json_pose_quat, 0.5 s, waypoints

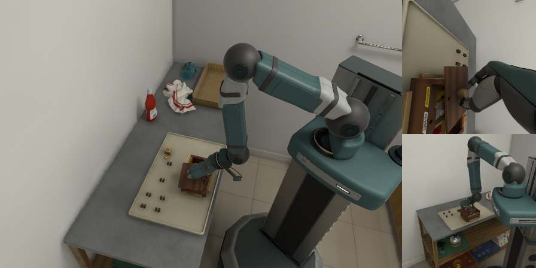R 301 -352 109, -16 -55 -82, 96 -28 0, 13, tips 16 27 124, 16 67 126, 7 43 67. Base. Camera 810 160 1047, -51 -49 -70, -74 67 6
{"arm": {"position": [0.301, -0.352, 0.109], "rotation": [0.177, 0.764, 0.572, -0.240], "gripper": 0.013, "thumb": [0.016, 0.027, 0.124], "index": [0.016, 0.067, 0.126], "middle": [0.007, 0.043, 0.067]}, "base": [0.000, 0.000, 0.000]}

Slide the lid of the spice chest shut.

{"arm": {"position": [0.301, -0.352, 0.118], "index": [0.015, 0.067, 0.126], "middle": [0.006, 0.043, 0.074]}, "base": [0.000, 0.000, 0.001]}
